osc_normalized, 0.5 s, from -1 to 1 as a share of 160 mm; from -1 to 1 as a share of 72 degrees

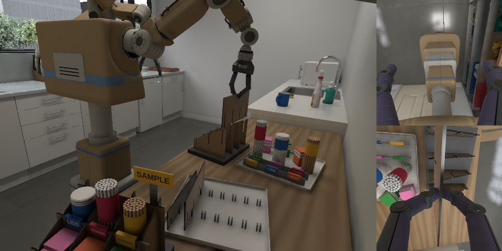R 291 -546 1122, 2 10 -99, 13 99 11, 0, tips 0 -6 145, 0 8 146. L 348 -5 1175, 0 0 -100, 0 -100 0, 126, tips 0 75 146, 0 -74 147. Base. Camera -652 -870 1309, 81 49 -32, 52 -85 3

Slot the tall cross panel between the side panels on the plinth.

[0.000, 0.000, -0.118, 0.005, -0.004, -0.007, 1.00, 0.000, -0.002, 0.010, 0.000, -0.008, -0.010, 0.000, 0.000, 0.000, 0.000, 0.000, 0.000, -1.00, 0.000, 0.000, 0.000, 0.000, 0.000, 0.000, 0.000, 0.000, 0.000]
